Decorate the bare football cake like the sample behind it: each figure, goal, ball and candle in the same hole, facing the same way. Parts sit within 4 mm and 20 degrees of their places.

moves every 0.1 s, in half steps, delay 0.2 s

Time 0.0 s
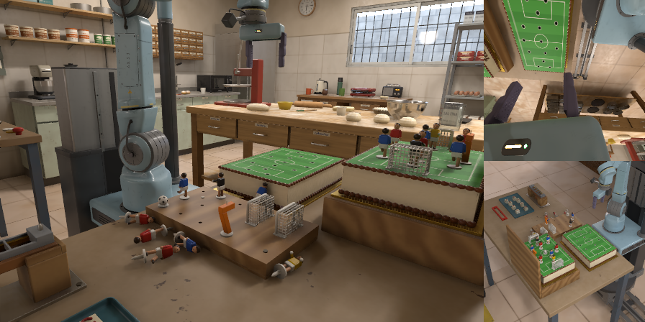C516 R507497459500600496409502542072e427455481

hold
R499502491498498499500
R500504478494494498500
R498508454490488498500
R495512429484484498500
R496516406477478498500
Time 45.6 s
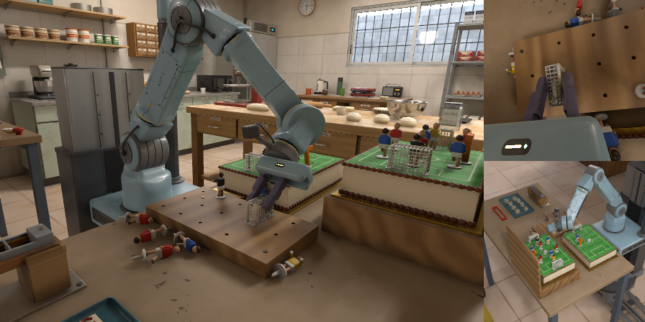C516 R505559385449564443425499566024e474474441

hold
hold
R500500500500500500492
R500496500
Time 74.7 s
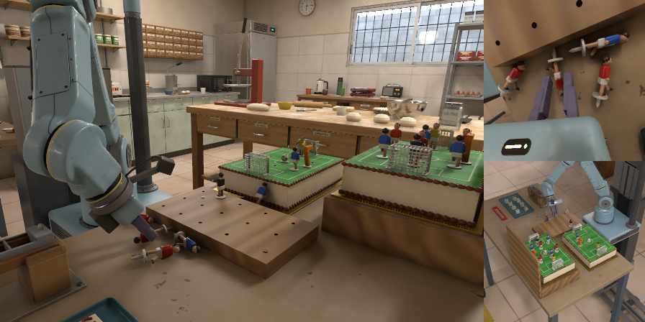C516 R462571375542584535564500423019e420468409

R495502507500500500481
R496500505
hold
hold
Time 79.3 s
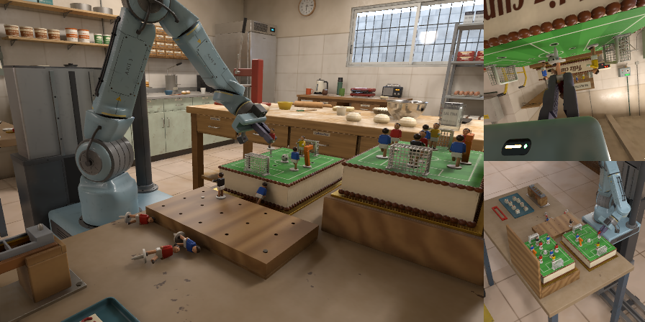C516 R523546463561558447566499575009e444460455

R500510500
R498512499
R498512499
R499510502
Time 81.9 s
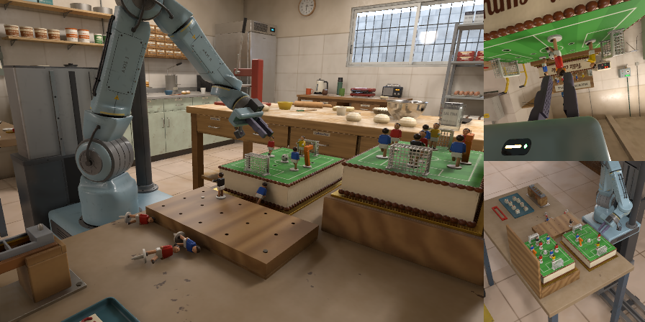C516 R520540465560559446566500575019e438458457

R468464428494524538503
R466476431497526546500
R465486435501526552504
R464492439511524554500
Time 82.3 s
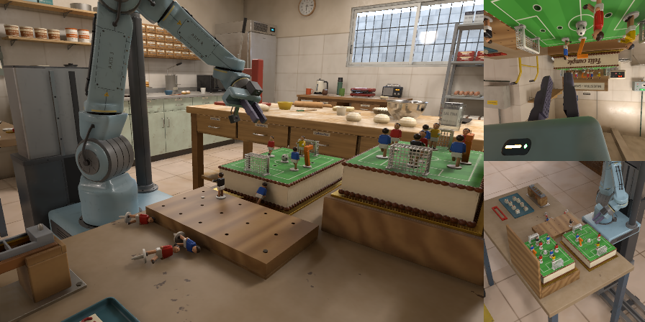C516 R513530450537568436574520564022e428456457

R464496443521522551503
R465500446531518548500
R468506449538514540504
R469510452546508531500
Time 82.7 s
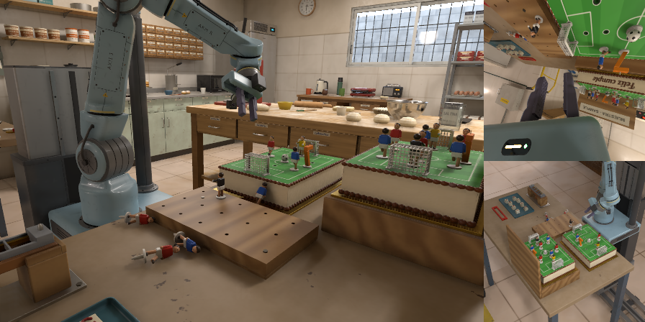C516 R505528438497581442572542555028e432457452

R470512454552504520500
R475516454557500509500
R479524455556496498500
R484536453549494489500
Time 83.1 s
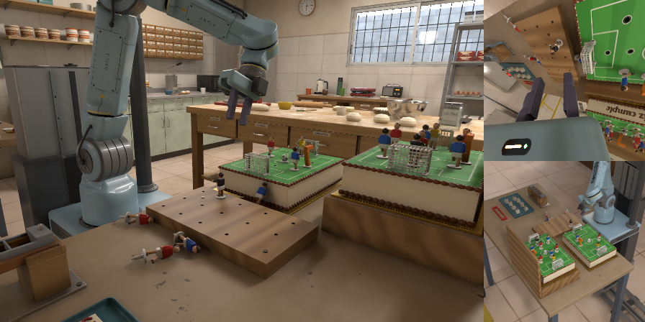C516 R498530427477594475567534566032e432458446

R485548456537494487503
R487554461526496489500
R491552469514496492500
R494538483506498496500
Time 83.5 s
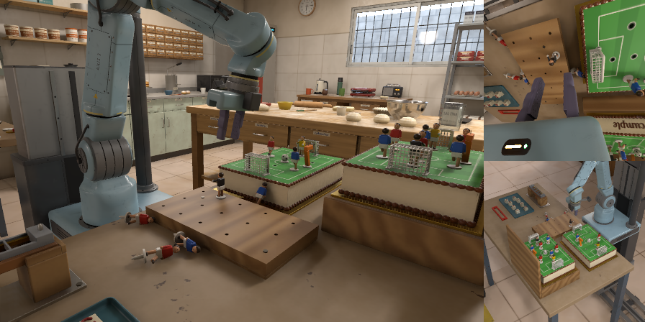C516 R495539417485599507565505575035e431458439

R497524492
R499510497
hold
hold
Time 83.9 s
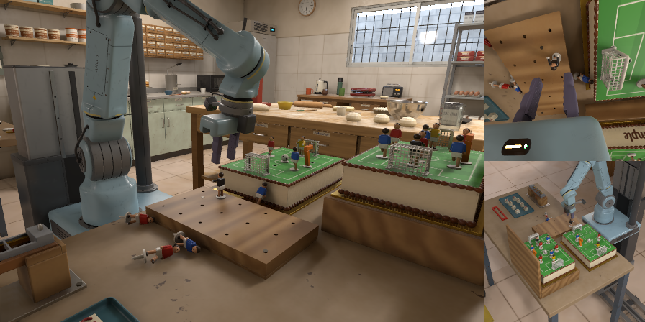C516 R494546414487598512565499576035e432459436

hold
hold
R498510499
R496522499
R496538500
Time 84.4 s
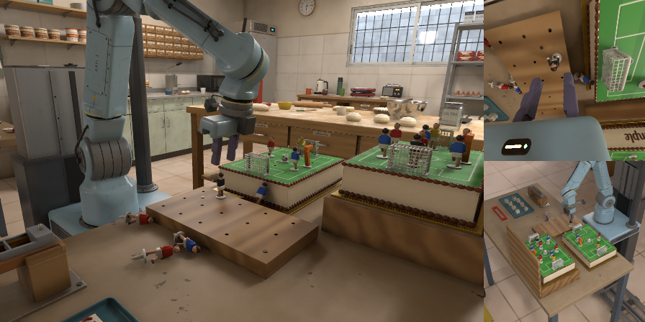C516 R494546414487599511565500576035e433459436

R495546502e510508478
R495546502
R496534500
R497522503
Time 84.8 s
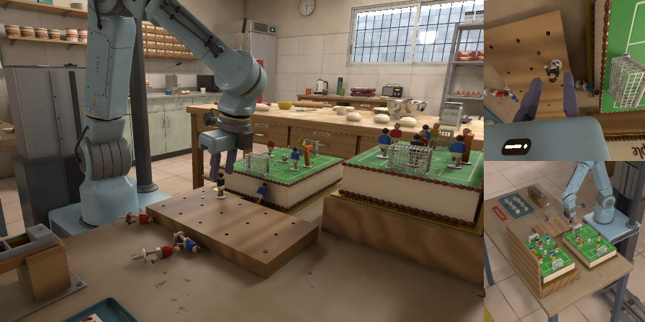C516 R492556414487598511565500576035e435461432

R497514501499500502494
R495506496
R495502492500500500491
hold
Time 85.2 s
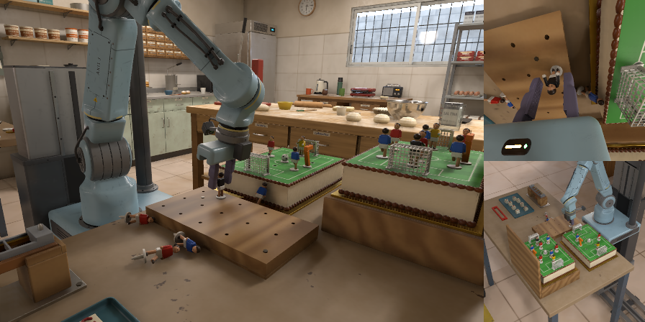C516 R492560414486598511565500576029e436461431

R499498497500500500487
hold
hold
hold
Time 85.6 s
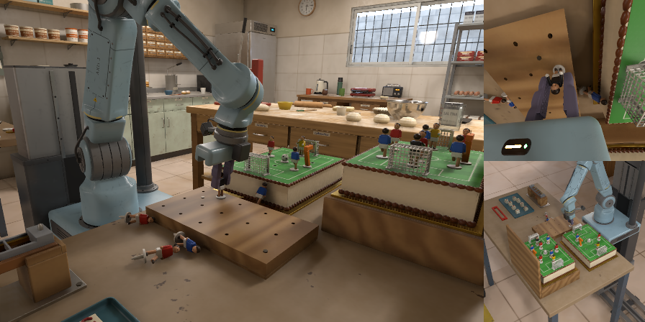C516 R491559413486598511565500576022e436461431

hold
R500496500
R500492500
R500484500
R500476500
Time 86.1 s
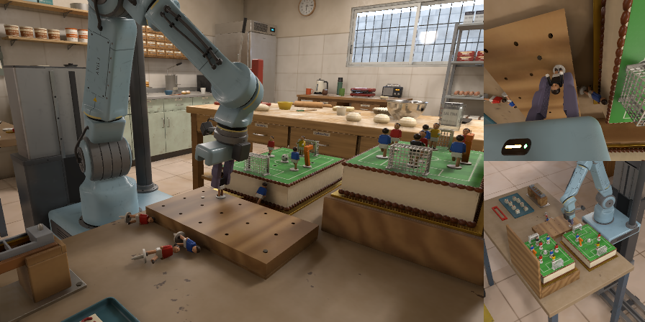C516 R491559413486598511565500576021e435461431

R500468500
R500462500
R504450501
R507436505500502500500
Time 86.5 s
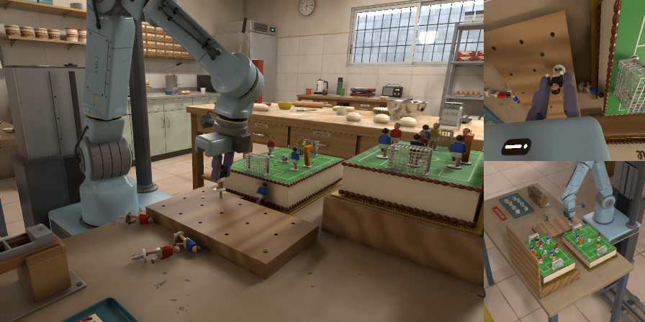C516 R491553413486598511565500576021e433460434

R512422509498508499500
R515412512498516499500
R520416516498530499500
R525426518496542499500
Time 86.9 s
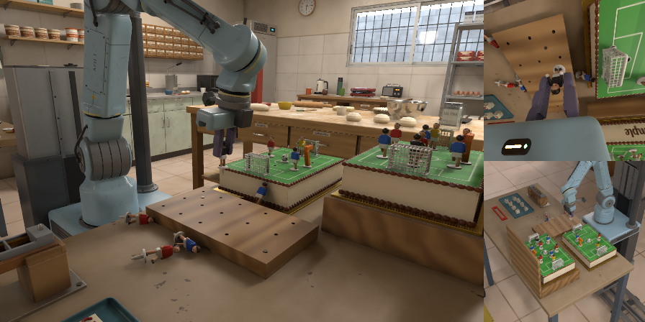C516 R493538415487599511568501573021e429458440

R531438520496552499500
R533452521497560497500
R531472520497562497500
R530482522499564497500
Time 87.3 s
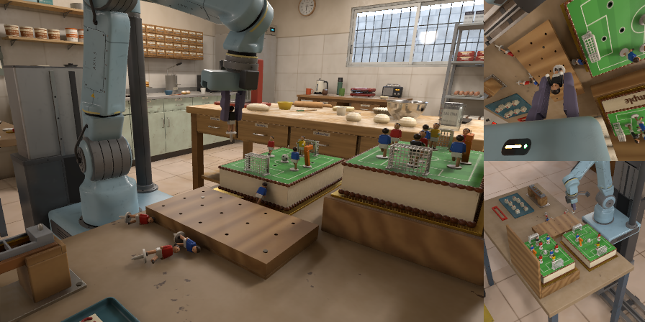C516 R498523418491599511586502551021e428457443

R532492523499564497500
R531502520501562498500
R533512521501562496500
R533520521503562497500
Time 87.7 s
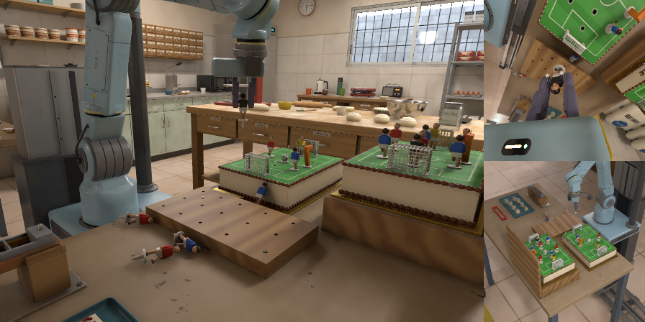C516 R504519423499599512600500506021e429457444

R530532522505562498500
R529542520505558498500
R527554519503548499500
R525566518503538499500
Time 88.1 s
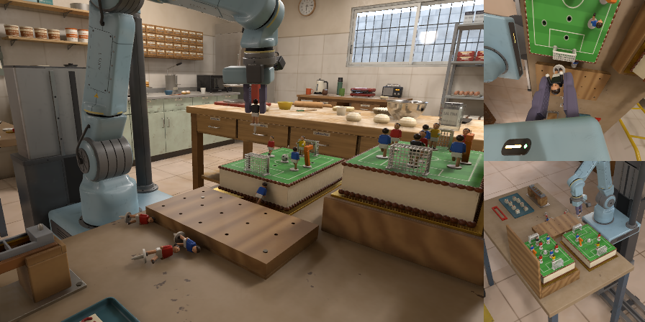C516 R512524428507599513590499455021e432458444

R518566514503524499500
R512560509503512499500
R507542505
R503524503500502500500
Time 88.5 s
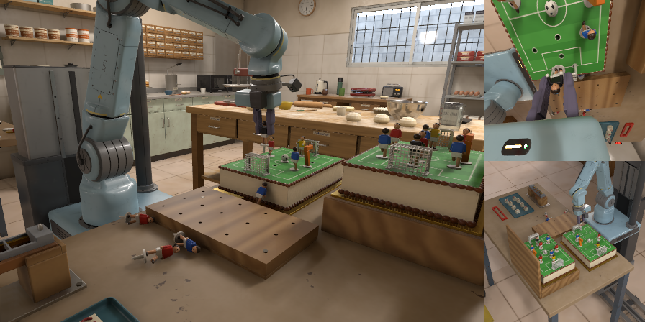C516 R517537431511599513576500436021e436459443

R499510502
hold
hold
hold
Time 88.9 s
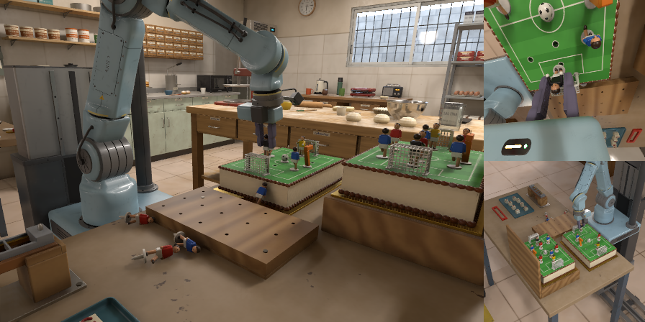C516 R518543432511599513575500434021e439460441

hold
R501500498
R501504498
R501506498
R501506498503500499500
R501506498
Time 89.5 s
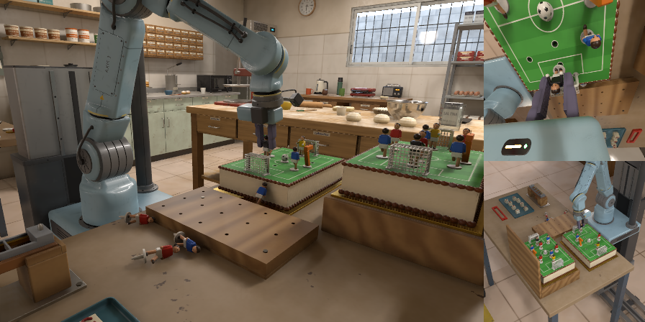C516 R518544432511599513575500434021e439460441

R500510500
R499512502
R500512500
R500510500
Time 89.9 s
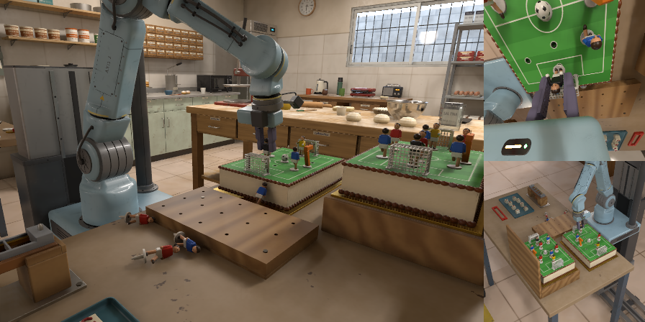C516 R518545432512598514575500434021e439460441

R500510500
R500510500
R500512500
R500510500
